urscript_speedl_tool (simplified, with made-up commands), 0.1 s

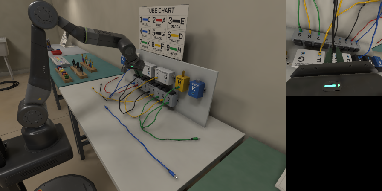R -17 330 950, 30 81 50, -86 0 51, 12. Base. Camera 1422, 1 45 89, 100 -1 0

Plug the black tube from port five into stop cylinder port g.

speedl(in_tool([0.004, -0.249, 0.018, 0.29, -0.05, 0.44]), a=5)
rq_move(255)
set_base([0.000, 0.000, 0.00])
